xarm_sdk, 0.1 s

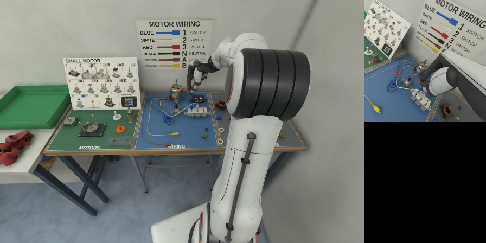R 675 -162 204, 7 22 -97, 100 1 8, 0, tips 20 52 176, 24 79 178, 9 64 89, -14 61 79, -31 60 72. Base. Camera 17 128 717, 64 -24 -73, -35 -94 0
arm.set_servo_cartesian([675.2, -162.0, 204.2, 175.6, -12.7, 91.3])
arm.set_gripper_position(0)
arm.move_thumb(20.5, 51.9, 175.9)
arm.move_index(24.2, 79.1, 177.9)
arm.move_middle(9.2, 63.8, 89.4)
arm.move_ring(-14.3, 60.6, 79.2)
arm.move_little(-31.1, 59.6, 71.9)
base.move(0.0, 0.0, 0.0)

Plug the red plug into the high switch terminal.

arm.set_servo_cartesian([680.6, -188.4, 182.2, 176.8, -21.8, 92.4])
arm.move_thumb(23.5, 69.6, 170.0)
arm.move_index(26.3, 62.4, 171.8)
arm.move_middle(9.1, 63.4, 89.4)
arm.move_ring(-14.5, 60.9, 78.7)
arm.move_little(-30.5, 59.6, 71.9)
base.move(0.0, 0.1, 0.0)
